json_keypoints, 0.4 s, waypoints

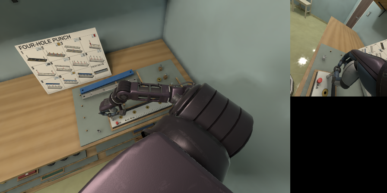R 386 -113 112, -9 10 -99, 75 66 0, 9, tips 14 24 91, 15 53 92, 5 37 54, -9 35 49, -18 34 44. Base. Head -48 60. Camera 94 -52 718, 33 -37 -87, -75 -67 0
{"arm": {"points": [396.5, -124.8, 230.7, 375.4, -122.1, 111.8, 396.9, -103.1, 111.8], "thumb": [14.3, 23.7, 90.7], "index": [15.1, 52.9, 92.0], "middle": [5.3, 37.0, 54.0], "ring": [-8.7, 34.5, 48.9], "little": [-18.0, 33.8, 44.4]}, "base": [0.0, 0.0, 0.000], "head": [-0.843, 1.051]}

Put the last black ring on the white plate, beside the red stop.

{"arm": {"points": [419.5, -150.1, 213.4, 378.4, -118.5, 104.7, 393.4, -105.2, 104.7], "thumb": [14.4, 27.5, 89.2], "index": [15.7, 48.6, 90.3], "middle": [5.3, 37.0, 53.9], "ring": [-8.9, 34.7, 48.6], "little": [-17.3, 33.0, 44.6]}, "head": [-0.841, 1.050]}
